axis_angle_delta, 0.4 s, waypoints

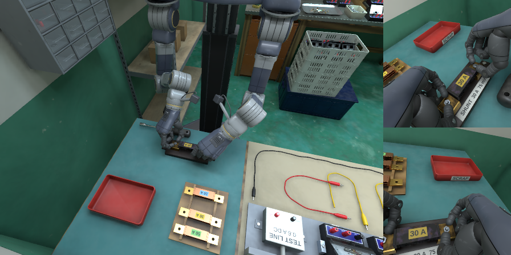R 460 -62 36, 20 32 -93, 84 -54 0, 5, tips 18 32 106, 18 61 108, 7 43 68, -10 41 61, -21 40 55. L 461 36 36, -19 -32 -93, -84 54 -1, 5, tips 18 -33 106, 19 -62 108, 6 -43 71, -10 -39 62, -21 -39 57. Base. Camera 847 106 633, -62 -17 -77, -25 97 0

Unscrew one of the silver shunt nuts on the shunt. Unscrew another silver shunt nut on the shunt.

right position: 0.1 0.1 -0.1; rotation: -0.68 -0.01 0.73 0.8; gripper: 0.0; thumb: 0.0 0.5 0.0; index: 0.0 -0.6 0.0; middle: 0.0 0.1 0.6; ring: 0.0 -0.1 0.5; little: 0.0 -0.1 0.5
left position: 0.0 0.0 0.0; rotation: 0.33 0.75 0.57 1.0; gripper: 0.0; thumb: 0.0 -0.5 0.0; index: 0.0 0.5 0.0; middle: 0.0 0.0 0.3; ring: 0.0 -0.1 0.4; little: 0.0 0.0 0.2
